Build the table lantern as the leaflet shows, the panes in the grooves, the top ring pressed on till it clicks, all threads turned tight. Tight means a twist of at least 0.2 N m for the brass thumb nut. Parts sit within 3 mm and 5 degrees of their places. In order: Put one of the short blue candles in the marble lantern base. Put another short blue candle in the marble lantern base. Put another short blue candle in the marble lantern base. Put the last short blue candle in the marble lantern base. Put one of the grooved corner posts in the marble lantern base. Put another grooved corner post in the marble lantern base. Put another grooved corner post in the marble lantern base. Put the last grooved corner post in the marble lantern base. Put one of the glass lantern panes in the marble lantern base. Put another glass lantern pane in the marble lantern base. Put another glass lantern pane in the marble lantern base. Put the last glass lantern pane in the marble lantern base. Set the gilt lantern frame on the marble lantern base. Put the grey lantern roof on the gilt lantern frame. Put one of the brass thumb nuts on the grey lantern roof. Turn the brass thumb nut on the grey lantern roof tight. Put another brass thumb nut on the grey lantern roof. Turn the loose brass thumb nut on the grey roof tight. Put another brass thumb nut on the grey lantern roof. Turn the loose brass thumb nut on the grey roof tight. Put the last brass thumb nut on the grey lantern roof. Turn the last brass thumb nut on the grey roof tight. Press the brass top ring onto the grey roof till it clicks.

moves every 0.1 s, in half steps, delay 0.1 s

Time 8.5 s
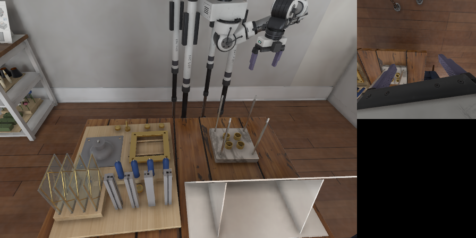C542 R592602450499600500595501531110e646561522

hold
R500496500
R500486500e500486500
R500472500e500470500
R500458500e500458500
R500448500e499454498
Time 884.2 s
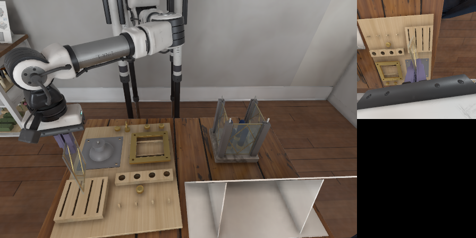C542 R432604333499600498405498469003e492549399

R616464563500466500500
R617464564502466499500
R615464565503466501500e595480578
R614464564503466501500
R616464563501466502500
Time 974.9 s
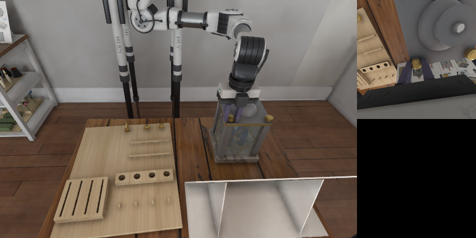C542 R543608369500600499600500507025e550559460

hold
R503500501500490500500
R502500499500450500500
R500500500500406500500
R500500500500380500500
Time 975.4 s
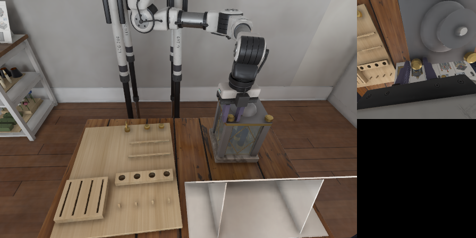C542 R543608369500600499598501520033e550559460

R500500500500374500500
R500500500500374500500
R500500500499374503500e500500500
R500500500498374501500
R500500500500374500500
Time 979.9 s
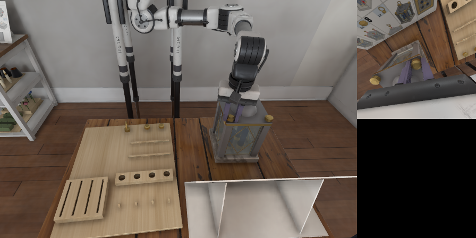C542 R543609370499600499404500529025e550555460

R498500497498626501500
R498500497498626501500
R498500497500626500500
R498500497500626500500
R498500497500626500500
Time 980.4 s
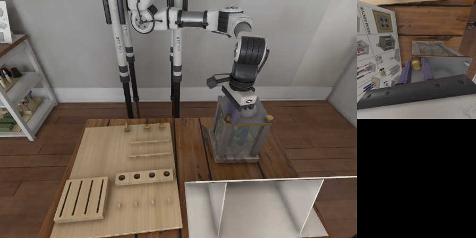C542 R543609369500600499482501598025e550557460

R497500499500626500500
R497500499500626500500
R497500499500628500500e501514502
R497500499500628500500
R497500499500618500500
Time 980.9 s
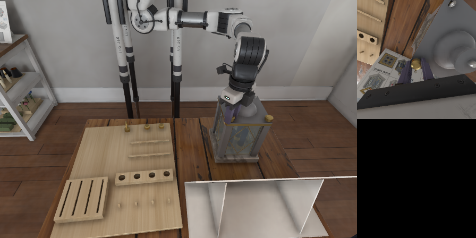C542 R543609369500600499580501560025e550559460

R498500501500576500500
R500500500500532500500
hold
hold
R500500500500500500510
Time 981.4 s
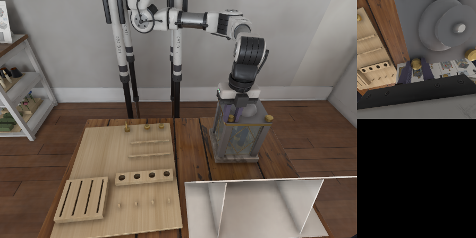C542 R543609369500600499600500507025e550559460

R500500500500500500508
hold
hold
R500500500500492500500
R500500500500450500500
R500500500500406500500
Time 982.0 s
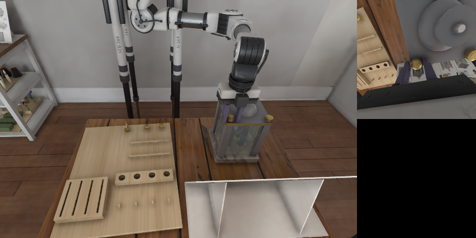C542 R543609369500600499600500509033e550559460

R500500500500380500500
R500500500500374500500
R500500500498374501500
R500500500498374501500
R498500501500374500500
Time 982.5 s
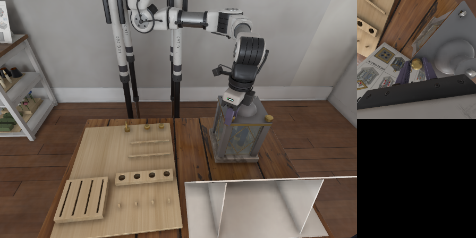C542 R543609369500600499549501587033e550558460

R498500501501374502500
R500500500500374500500
R502500499498374501500
R500498500498374501500
R500500500500374500500e500502500
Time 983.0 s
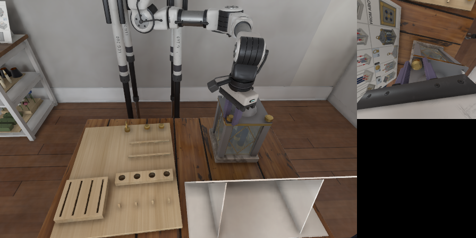C542 R543609369500600499444501583033e550556460

R500500500500374500500
R499500498500374500500
R500500500500374500500
R500500500500374500500
R500500500498374501500
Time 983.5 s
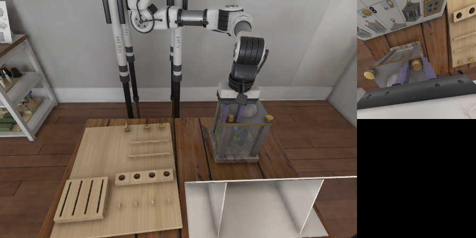C542 R543609369500600499401500488033e550555460

R500500500498374501500
R500500500500374500500
R500500500501374502500
R500500500500374500500
R500500500500374500500
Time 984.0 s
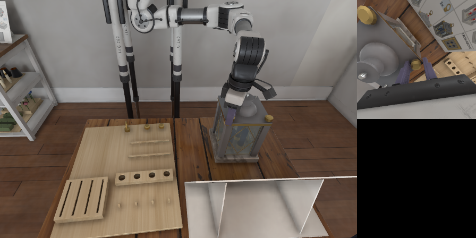C542 R543609369500600499466499406033e550553460

R500498500500374500500
R500500500500374500500
R500500500500374500500
R498500501500382500467
R500500500498422501500
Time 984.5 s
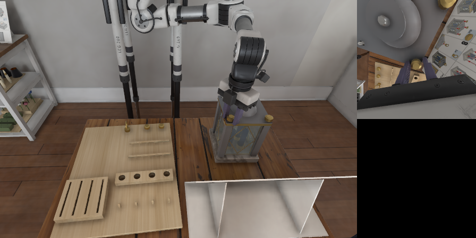C542 R543609369500600499569499428033e549549460

R500500500
hold
R500500500500508500500
R500500500500548500500
R500500500502594499500
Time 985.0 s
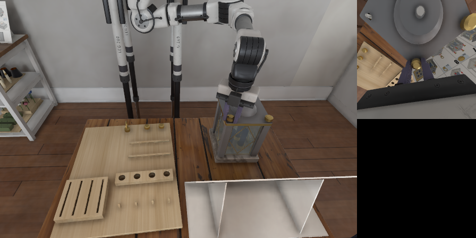C542 R543609369500600498589499454025e549548460

R500500500502620499500
R500500500500626500500e503520501
R502500499500626500500
R502500499500626500500
R502500499500626500500
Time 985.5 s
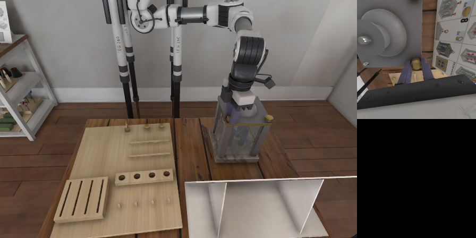C542 R542609369500600499513499401025e550551460

R502500499500626500500
R501500497500626500500
R501500497499626498500
R502500496499626498500e502518499
R501500497500626500500
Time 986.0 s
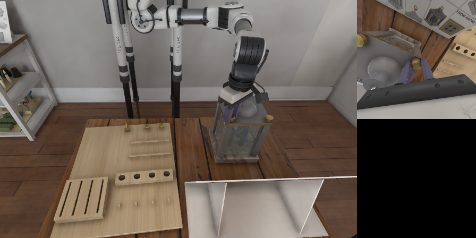C542 R543609370499600499417499444025e550553460

R500500496500626500500
R500500496500628500500
R500500496498628501500
R500500496498626501500
R498500497498626501500
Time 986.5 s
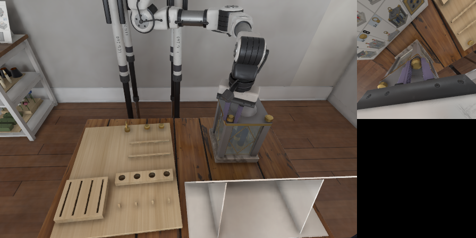C542 R543609370500600499413500549025e550556460

R498500497500626500500
R498500497500626500500
R498500497500626500500
R496500498500628500500e500510500
R496500498500628500500
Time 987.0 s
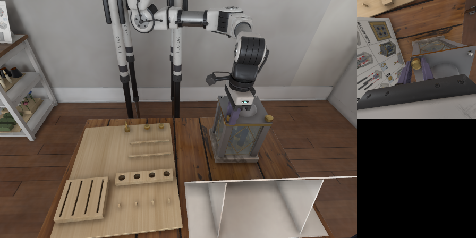C542 R543609369500600499504501600025e550557460

R497500499500626500500
R497500499500626500500
R497500499500626500500
R498500501500618500500
R498500501500578500500
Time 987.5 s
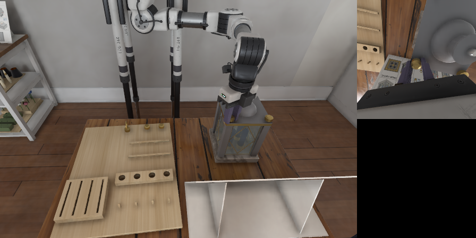C542 R543609369500600499591501541025e550559460

hold
R498500501500506500500
hold
hold
R498500501500500500510
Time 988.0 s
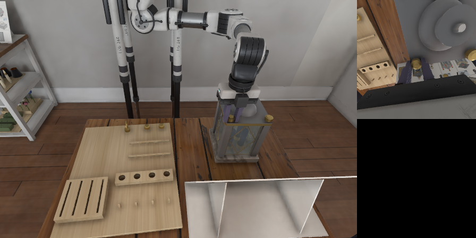C542 R543609369500600499600500507025e550559460

R500500500500500500508
hold
hold
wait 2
R500500500500474500500
R500500500500428500500e500504500
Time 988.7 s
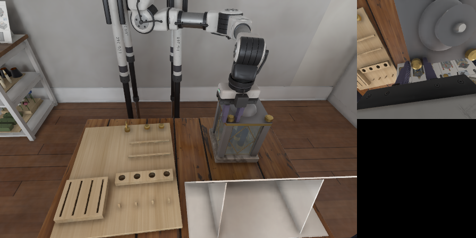C542 R543609369500600499600500507033e550559460

R500500500500392500500
R500500500501380502500
R500500500500378500500
R500500500500378500500
R500500500500378500500
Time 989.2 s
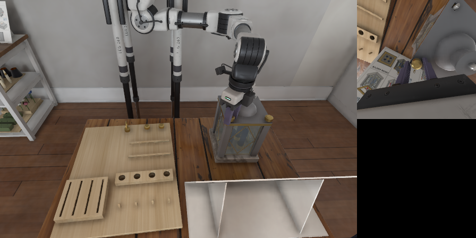C542 R543609369500600499561501579033e550558460

R500500500498378501500
R500500500498378501500
R500500500500378500500
R500500500500378500500e500498500
R500500500500378500500
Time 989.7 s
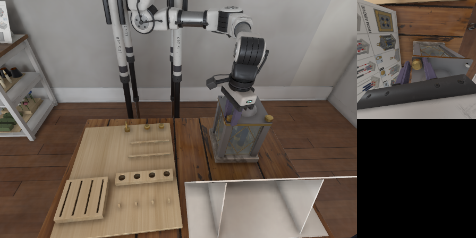C542 R543609369500600499459501591033e550557460

R500500500498378501500
R500500500500378500500
R500500500500378500500
R500500500500378500500
R500500500498378501500
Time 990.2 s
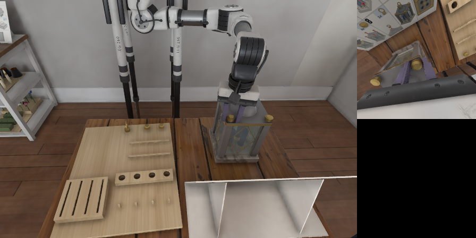C542 R543609369500600499400500508033e550555460

R500500500498378501500
R500500500500378500500
R498500501500378500500e500498500
R498500501500378500500
R500500500501378502500
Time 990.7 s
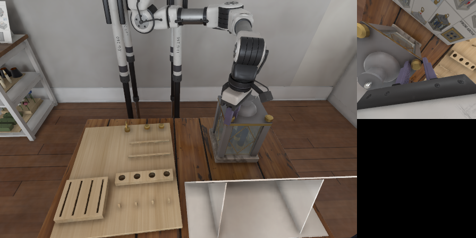C542 R543609369500600499445499417033e550553460

R502500499500378500500
R499500498500378500500
R500500500500402500467
R500500500500448500500
hold
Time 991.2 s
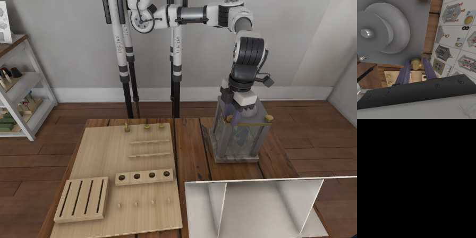C542 R543609369500600499542499409033e549551460

hold
hold
hold
R502500499500524500500
R502500499500568500500
R502500499500602500500
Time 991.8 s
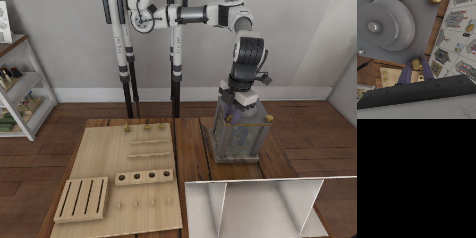C542 R543609369500600499544499410025e549551460

R501500497500614500500
R501500497500616500500
R501500497500616500500
R501500497500618500500
R501500497500618500500e501514497
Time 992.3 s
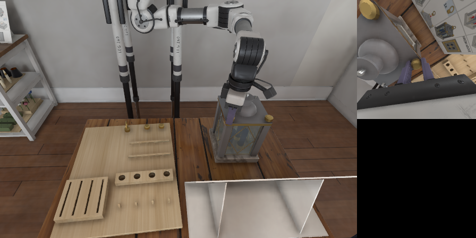C542 R543609370500600499454499411025e550553460

R501500497500618500500
R501500497500616500500
R501500497498616501500
R500500496498616501500
R500500496498618501500
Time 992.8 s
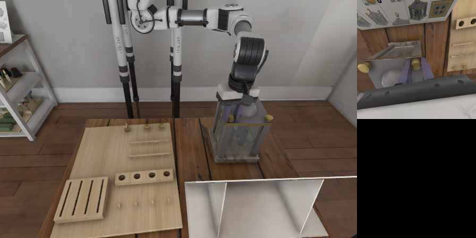C542 R543609370500600499400500491025e550555460

R500500496498618501500
R500500496500618500500
R498500497500616500500
R498500497498594501500e501512497
R498500497498552501500
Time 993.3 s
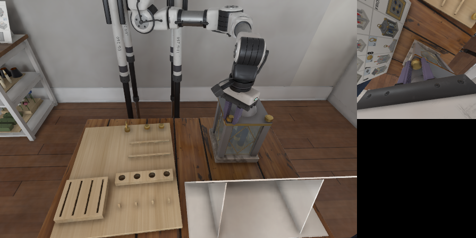C542 R543609370500600500439500579025e550556460

R499500498
hold
hold
R499500498500536500500
R499500498500566500500
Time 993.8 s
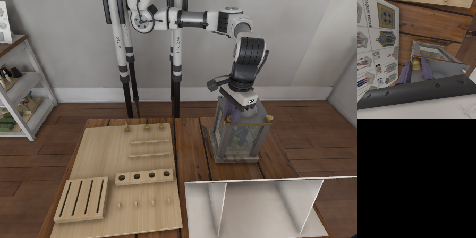C542 R543609369499600499458501591025e550558460

R502500499500556500500
hold
hold
hold
R503500498499536498500
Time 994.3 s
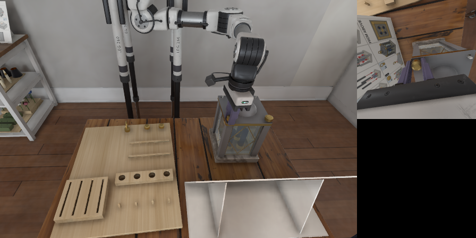C542 R542609369499600499488501599025e550558460

R503500498499564498500
R503500498499554498500
hold
R502500499500508500500
hold
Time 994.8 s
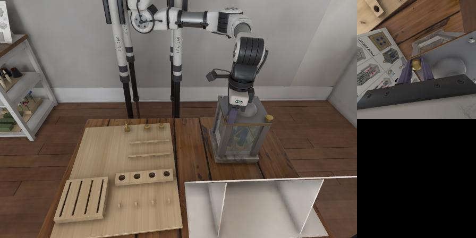C542 R542609369500600499519501598025e550558460

hold
R501500497499514498500
R501500497499526498500
R501500497500522500500
hold
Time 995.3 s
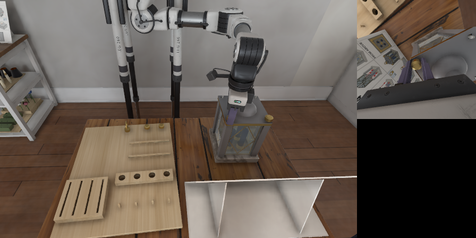C542 R543609369500600499527501596025e550558460

R499500498500504500500
hold
hold
R499500498498502501515
hold
hold
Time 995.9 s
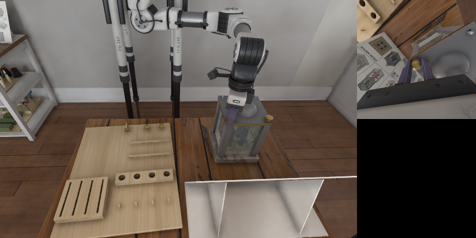C542 R543609369500600499532501595025e550558460

hold
R499500498500500500500
hold
hold
hold
R501476502
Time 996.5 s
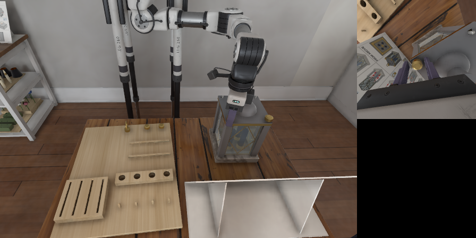C542 R542609369499600499532501595040e550558460

R499454503500500500503
R487448510
R470462521500498500500
R446492535500496500500
R427522549500494500500
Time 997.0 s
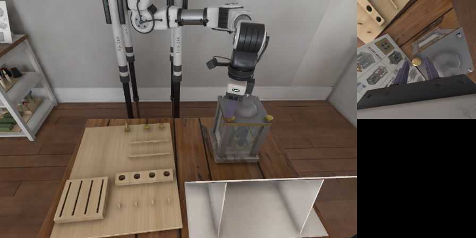C542 R540600371500600499531501595040e550554461

R417552556500494500500e510534536
R415570557500494500500e509542534
R415580557501494502500
R415580557501494502500
R415580557501494502500
